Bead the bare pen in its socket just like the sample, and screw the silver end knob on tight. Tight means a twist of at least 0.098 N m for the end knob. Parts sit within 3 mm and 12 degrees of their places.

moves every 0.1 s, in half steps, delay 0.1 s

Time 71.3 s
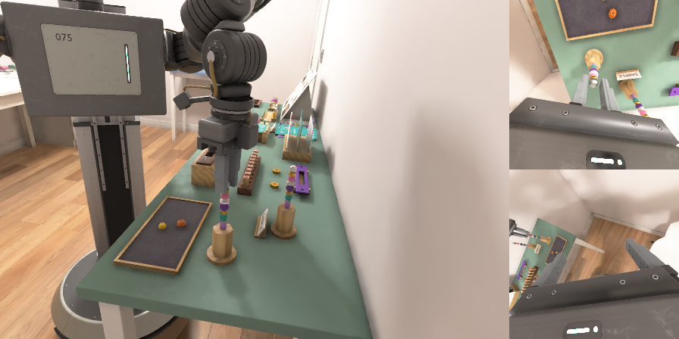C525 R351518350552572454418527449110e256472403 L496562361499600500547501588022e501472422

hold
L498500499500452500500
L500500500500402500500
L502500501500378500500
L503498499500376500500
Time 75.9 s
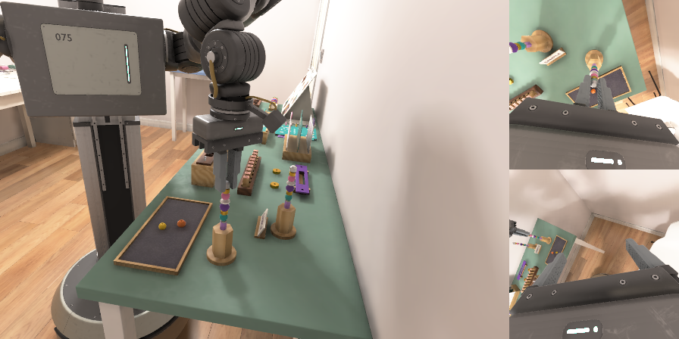C525 R351518350552572454418527449110e256472403 L495562361500600500417500444014e503475422

L500500500500622500500e500502500
L500500500500622500500e500500500
L500500500500624500500e500500500
L500500500500624500500
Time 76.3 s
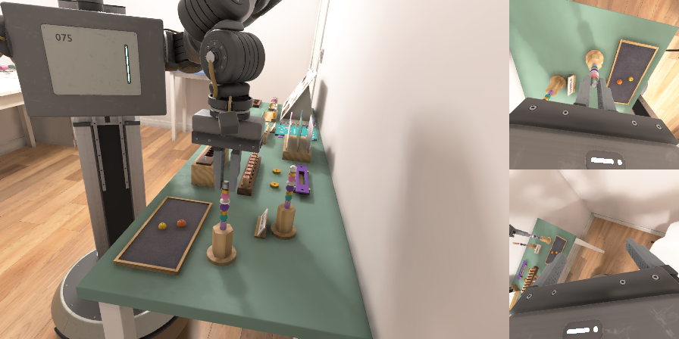C525 R351518350552572454418527449110e256472403 L495562361500600500404500527014e503475422

L502500501500624500500e499496502
L502500501500624500500e504504500
L502500501500624500500e503504499
L500500500500624500500e498500499
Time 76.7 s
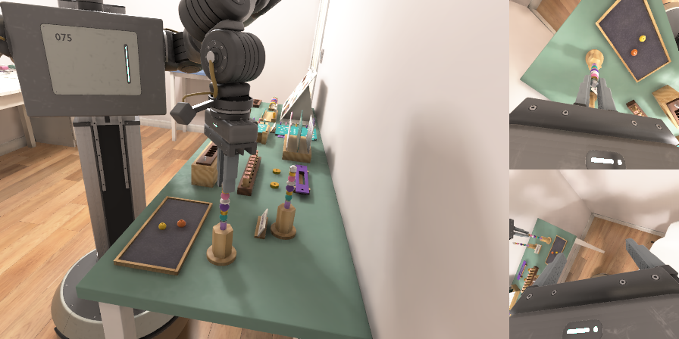C525 R351518350552572454418527449110e256472403 L495562361500600499462500592014e503475422

L500500500500622500500
L500500500500616500510
L501498503501574498508
L501498503501530498500
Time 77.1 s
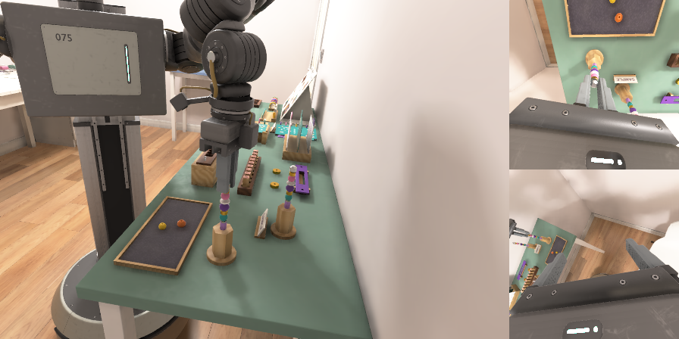C525 R351518350552572454418527449110e256472403 L495562361499600499543501590014e502473422

hold
L500500500500500500500
hold
hold
L500500500500450500500
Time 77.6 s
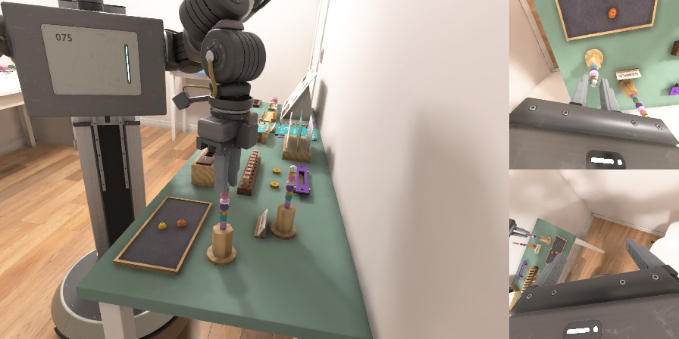C525 R351518350552572454418527449110e256472403 L495562361500600500548500588022e501472422

L500500500500400500500
L500502500500378500500
L500500500500378500500
L502500501500376500500
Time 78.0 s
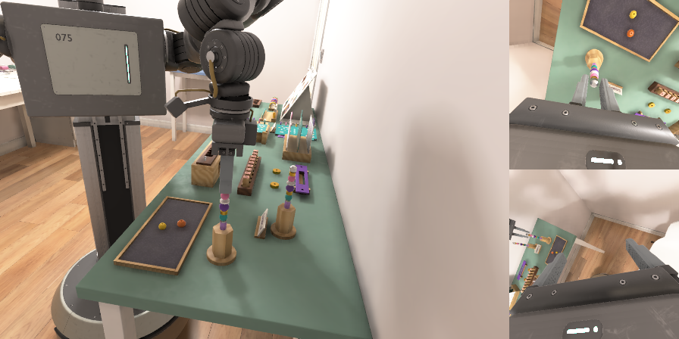C525 R351518350552572454418527449110e256472403 L495562361500600500482500598022e503475422

L502500501500376500500e508514498
L500500500500376500500e503506499
L500500500500376500500e498498499
L500500500500378500500e498500499
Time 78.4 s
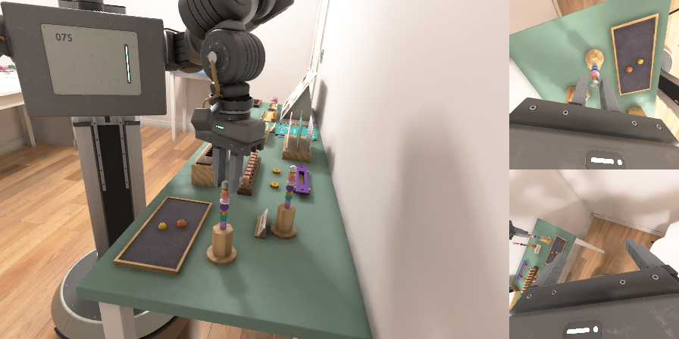C525 R351518350552572454418527449110e256472403 L495562361500600500412500547022e505479421

L500498500500378500500e498500499
L500500500500378500500e498498499
L500500500500376500500e498498499
L499500502500376500500e499502497
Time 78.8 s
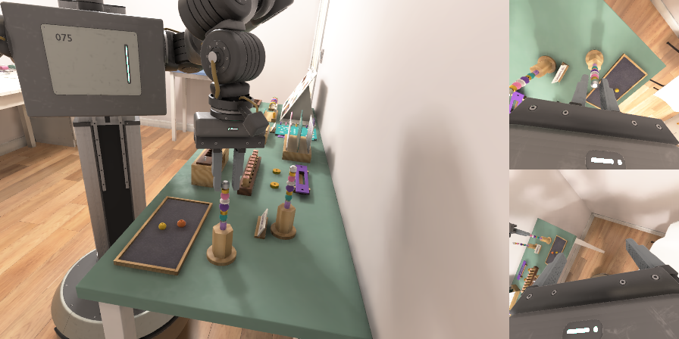C525 R351517350552572454418527449110e256472403 L496562361500600500407500462022e505479421

L499500502500376500500e498500499
L500500500500378500500e498500499
L500500500500376500500e498498499
L500500500500374500500e497496498
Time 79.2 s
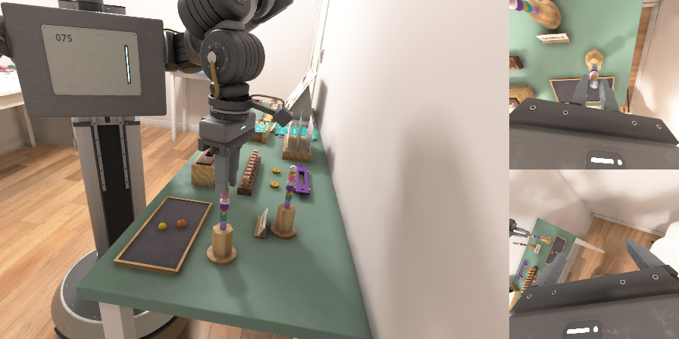C525 R351518350552572454418527449110e256472403 L495562361500600500471500404022e505479421

L500498500500376500500
L500498500500376500500e501504498
L502500501502378501500e498498499
L499500502502376501500e498498499
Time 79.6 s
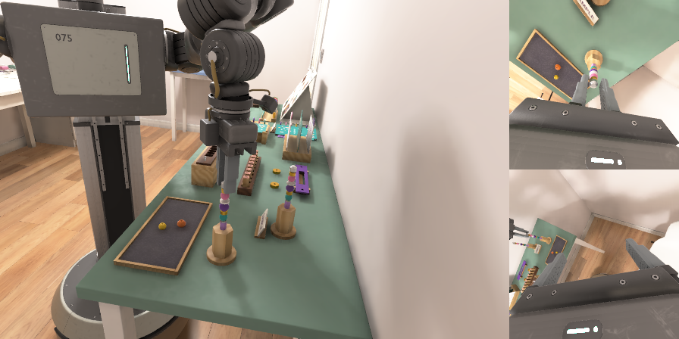C525 R351518350552572454418527449110e256472403 L495562361500600500557500418022e505479421

L499500502500376500500e500500500
L500500500500376500500e502500501
L500500500500384500478e500500500
L500500500500426500500
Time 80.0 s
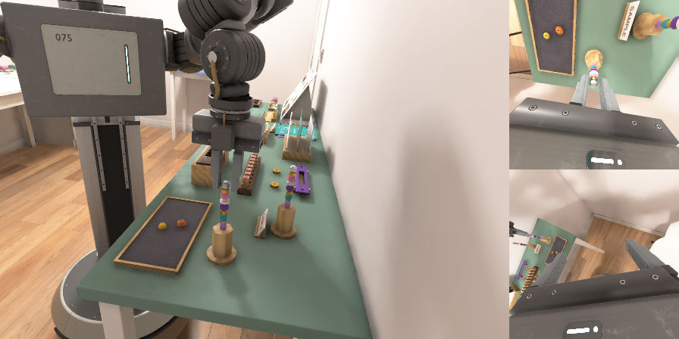C525 R351518350552572454418527449110e256472403 L495561361500600500600500493022e505479421

L502500501500472500500
hold
hold
hold
L500500500500550500500
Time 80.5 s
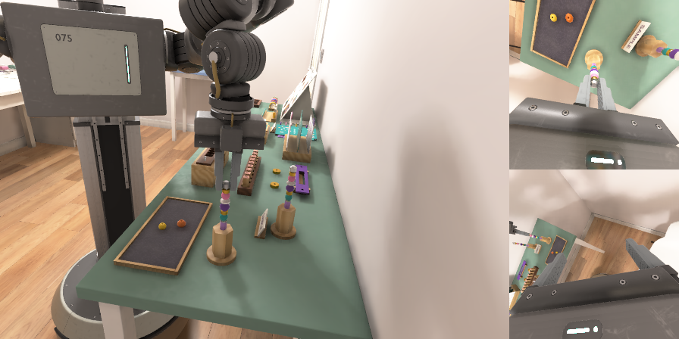C525 R351518350552572454418527449110e256472403 L495562361499600500599501515014e505479421

L500500500500600500500e486478501
L499500502500622500500
L499500502500624500500e490484501
L502500501500624500500e496494500
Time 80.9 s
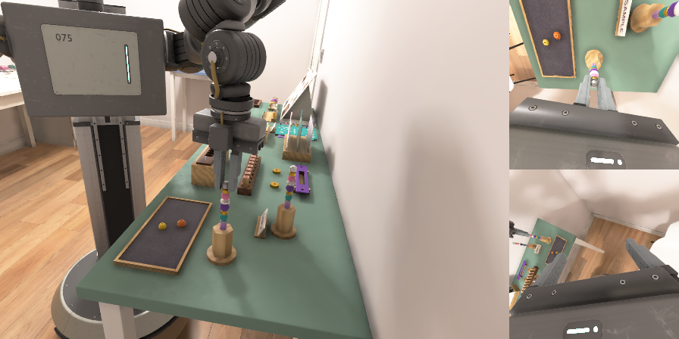C525 R351518350552572454418527449110e256472403 L495562361499600500592501460014e503476422

L502500501500624500500e496496500
L502498501500624500500e498500499
L500498500500622500500e501504498
L500498500500624500500
